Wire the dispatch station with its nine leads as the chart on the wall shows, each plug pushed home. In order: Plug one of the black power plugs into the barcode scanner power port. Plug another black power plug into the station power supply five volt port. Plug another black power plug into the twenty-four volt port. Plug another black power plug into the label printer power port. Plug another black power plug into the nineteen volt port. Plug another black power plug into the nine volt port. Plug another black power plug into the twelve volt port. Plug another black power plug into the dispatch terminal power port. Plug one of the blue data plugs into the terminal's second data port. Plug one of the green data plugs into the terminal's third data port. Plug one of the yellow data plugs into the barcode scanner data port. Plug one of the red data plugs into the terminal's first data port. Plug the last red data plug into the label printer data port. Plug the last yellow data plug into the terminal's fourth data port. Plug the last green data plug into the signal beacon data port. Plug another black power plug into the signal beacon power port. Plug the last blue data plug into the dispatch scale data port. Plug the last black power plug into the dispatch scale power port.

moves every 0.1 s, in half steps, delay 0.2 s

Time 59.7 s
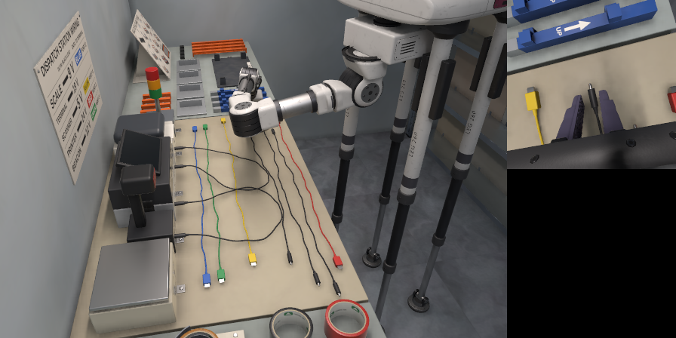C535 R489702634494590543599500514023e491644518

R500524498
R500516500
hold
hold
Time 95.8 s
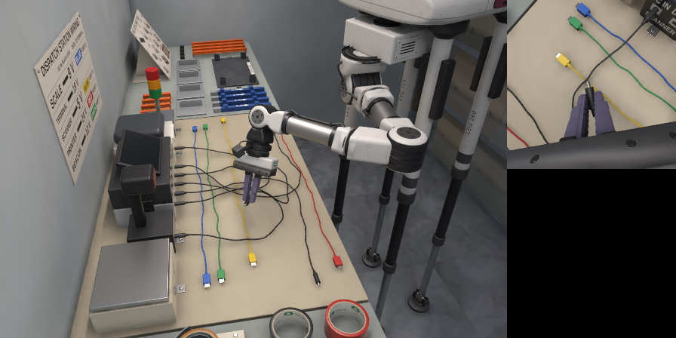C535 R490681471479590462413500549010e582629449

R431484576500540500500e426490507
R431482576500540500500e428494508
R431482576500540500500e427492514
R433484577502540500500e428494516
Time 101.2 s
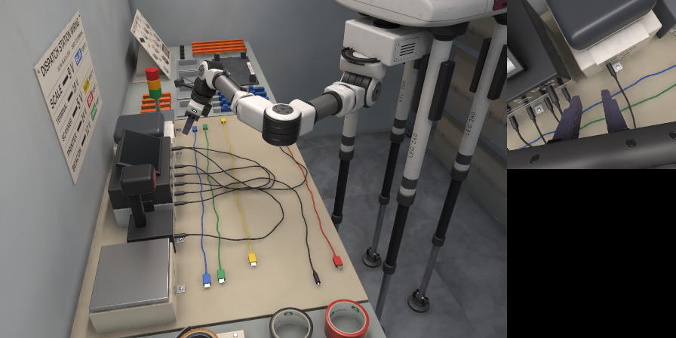C535 R438673555456590505513501599029e514626476

R504522571500538498500e475514527
R502522570500538498500e475510529
R502524570500538500500
R503528568500538500500
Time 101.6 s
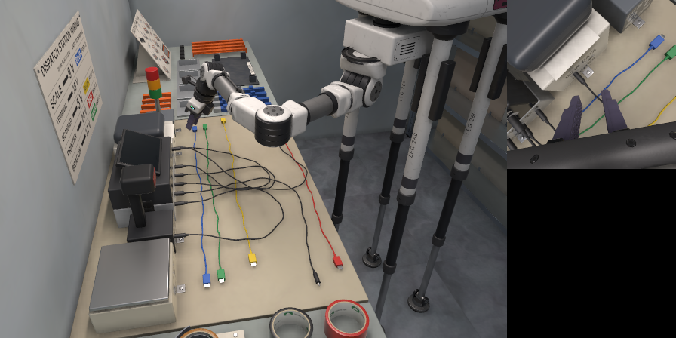C535 R440677572460590518543500590029e509629481

R503526568500538500500
R500528570500538500500
R498528569502538500500e473516543
R497526567502538500500
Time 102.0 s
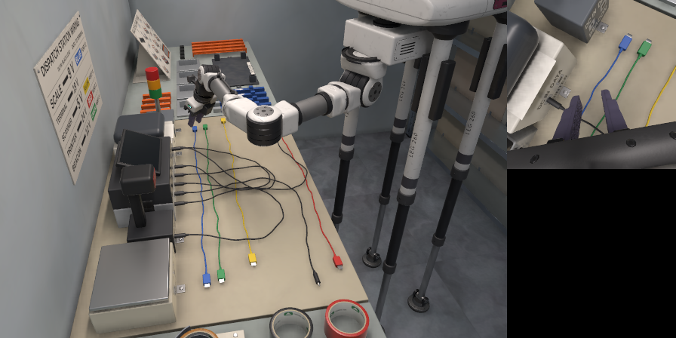C535 R441683586467590528566500575029e503633488

R495526567500538500500
R492528568500538500500
R488528567500538500500
R485528564500538500500
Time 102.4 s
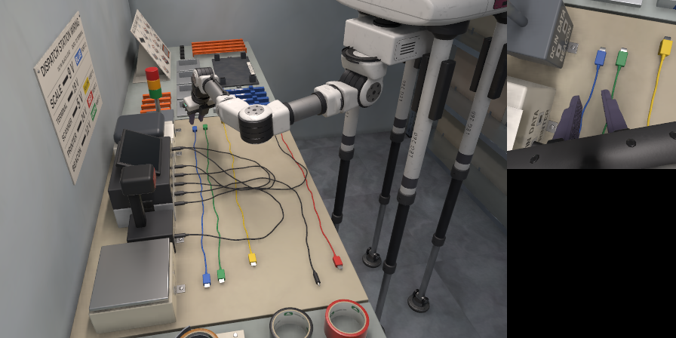C535 R440688600476590536584500554029e498637498

R482528561500538500500e479516563
R481528557500534500500e481512563
R480524549500530502500
R487514530500518502500
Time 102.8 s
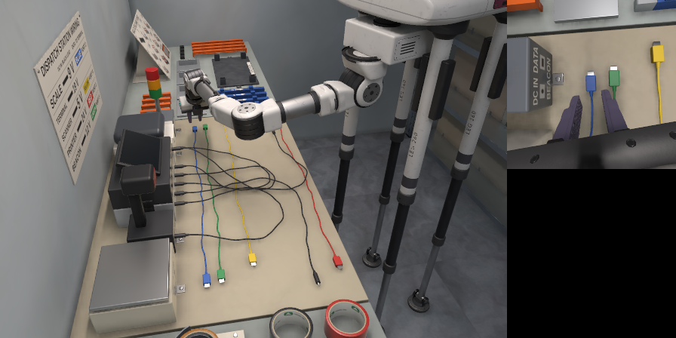C535 R437694614488590542596500529029e493641511

hold
hold
hold
R501520496502504500500
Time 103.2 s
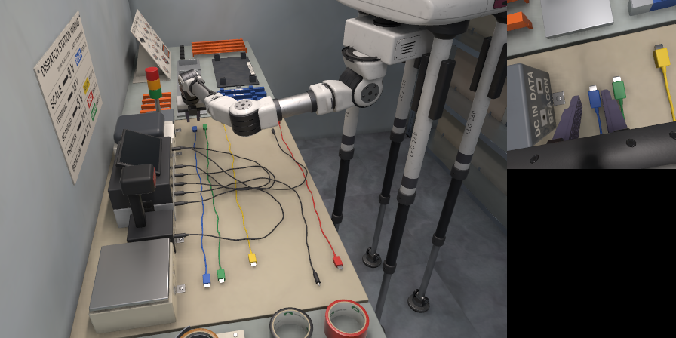C535 R435697619492590542598500519029e491643519

R503540495502508499500
R502544492
R501532496500502500500
R500528498
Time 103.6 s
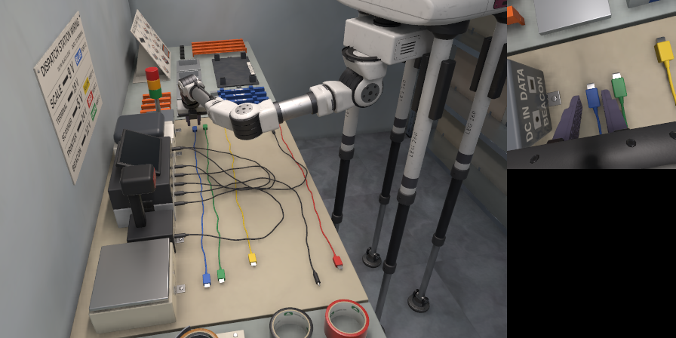C535 R435702618494590544599500515029e491646518

R500526500e502506500
R500518500
hold
hold
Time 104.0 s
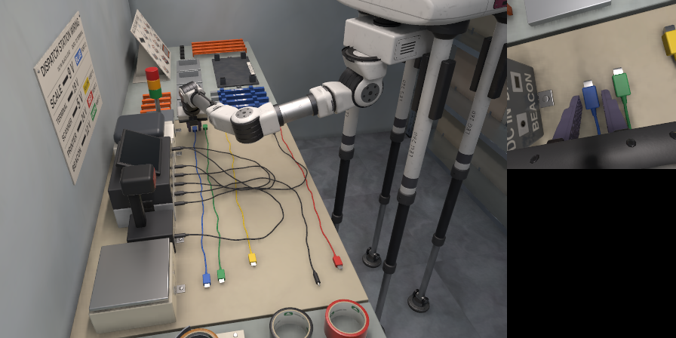C535 R435707618494590543599500515029e492649519

R500502500500500500471
hold
hold
hold
hold
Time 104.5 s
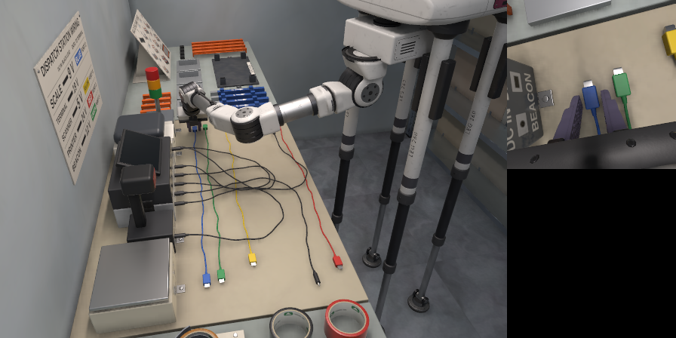C535 R435707618493590544599500515028e492649518

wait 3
R500470500
R499436496500498500500
R499408485500494500500e497452479
R502402472500488500500e502446464
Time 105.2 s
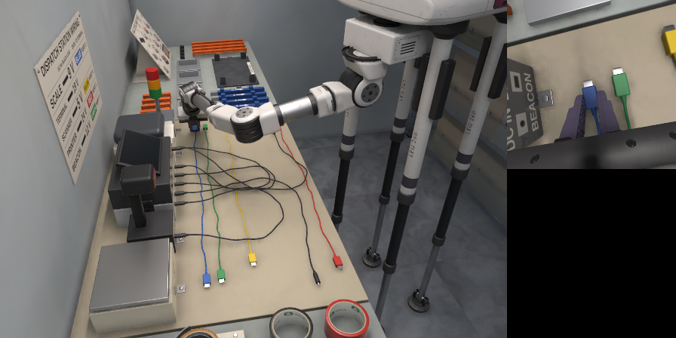C535 R435706618494590544599500515018e492648518

R504398456500480500500e507442452
R505402444500474500500
R508412430500470498500
R508424422500466498500
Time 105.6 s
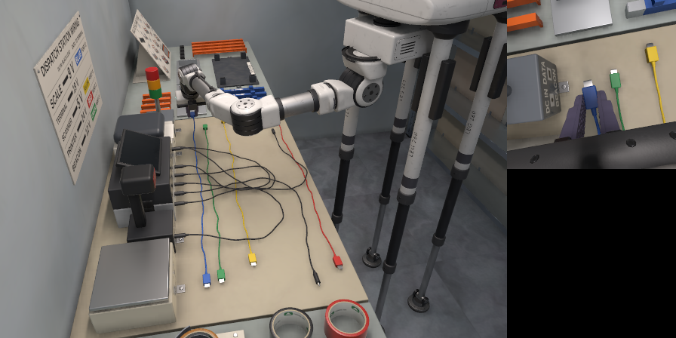C535 R435689614490590543598500521018e492637511

R508444414500462500500e533464430
R506464411500460500500e540468427
R507482409500460500500e540476433
R509496410500460498500e544488434
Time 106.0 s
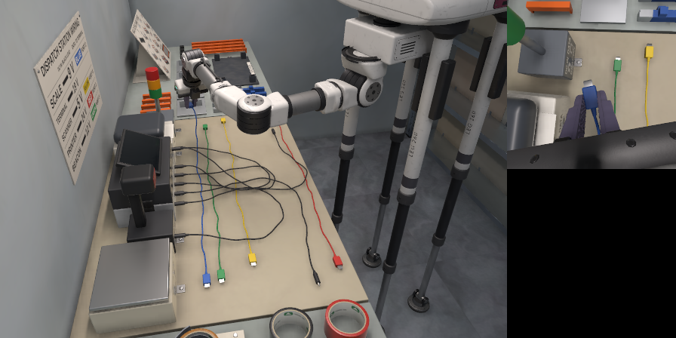C535 R437670597479590539588500547018e498629497

R509502410500460500500e545492439
R509508410500460500500e546494443
R509508410500460500500e547492447
R509508410500460500500
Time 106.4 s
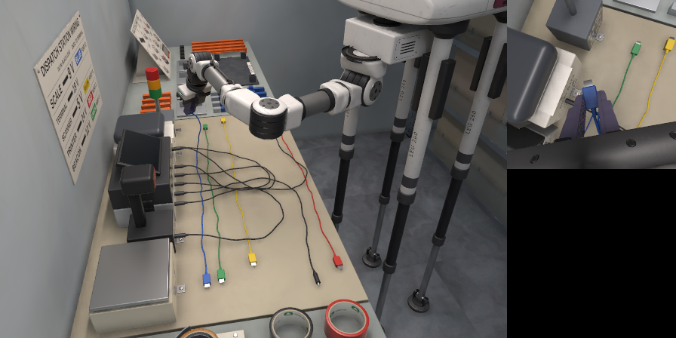C535 R439668578469589532571500570018e507626483

R509508408498460500500
R509508408499460498500
R509508408500462500500e548496460
R509508410500462500500e550494460
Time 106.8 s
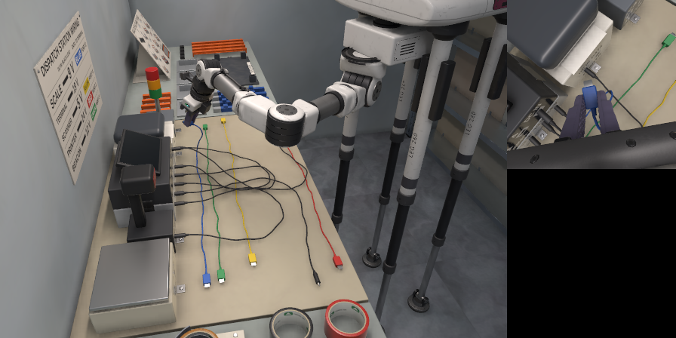C535 R440670559461589522548500588018e517625473

R511510408500460500500e549496464
R511512408500460500500e546500470
R512512406500460500500e548498470
R511514408498460500500e543498475
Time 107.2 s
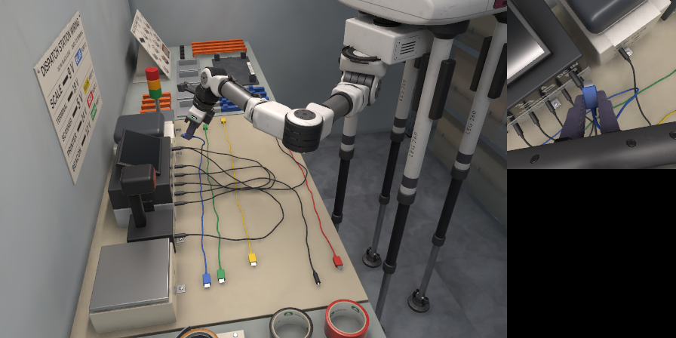C535 R442671540456589510522500598018e527624465

R511514416498462500500e535500482
R509512428500468500500e533504483
R506508456500482500500e518502492
R502502484
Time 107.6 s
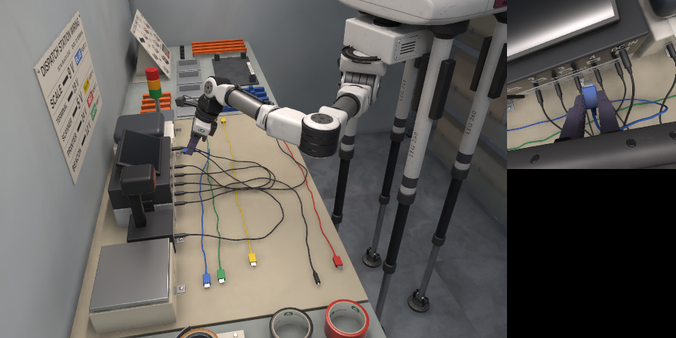C535 R445674521455589497493500600018e536624459

hold
R500498500500500500500
R501502496
R501508478
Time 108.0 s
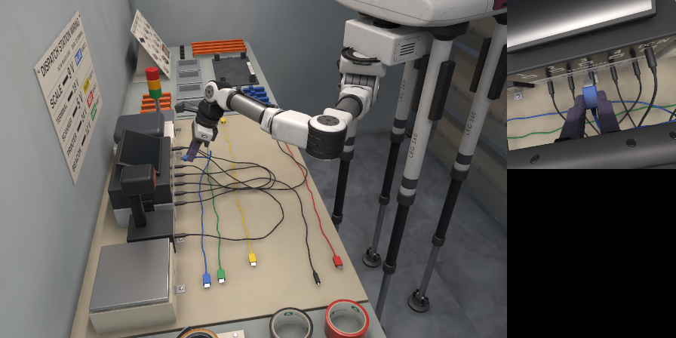C535 R445675515455589493485500599018e539625458

R499516459
R498520448
R493520451
R484518461e508506494
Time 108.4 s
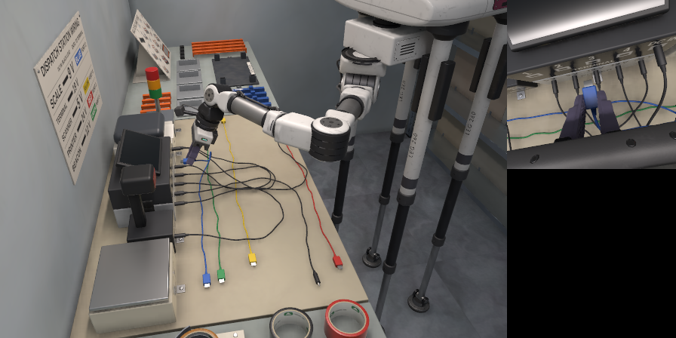C535 R446677511456589493485500599018e542626457

R479514475
R477508486
R477504493
R477500495
